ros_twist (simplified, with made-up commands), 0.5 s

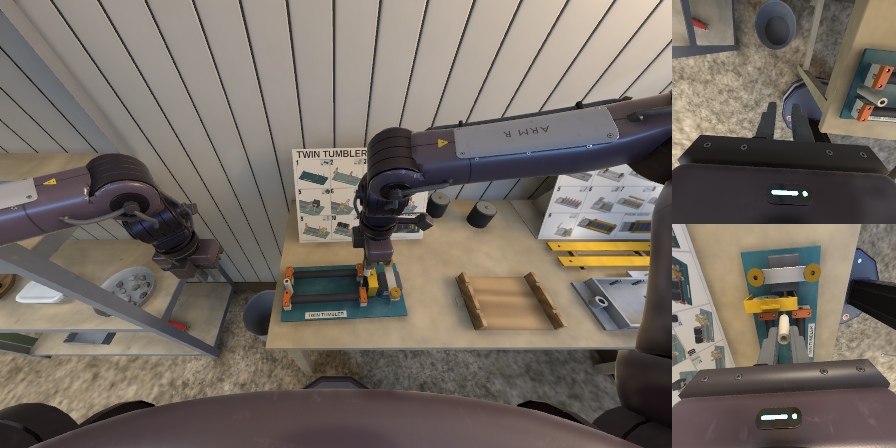R 405 -77 167, 0 0 -100, -100 -7 0, 15. L 380 303 135, 0 -1 -100, 5 -100 1, 20. Base. Head 0 50. Camera 132 3 627, 64 0 -77, 0 -100 0

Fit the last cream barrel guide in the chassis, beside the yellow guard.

right_twist: {linear: {x: -0.003, y: 0.019, z: -0.037}, angular: {x: -0.01, y: 0.00, z: -0.02}}
right_gripper: {position: 0.000}
left_twist: {linear: {x: 0.000, y: -0.001, z: 0.000}, angular: {x: 0.00, y: 0.00, z: 0.00}}
left_gripper: {position: 0.020}
cmd_vel: {linear: {x: 0.000, y: 0.000}, angular: {z: 0.000}}
head: {pan: 0.00, tilt: 0.00}
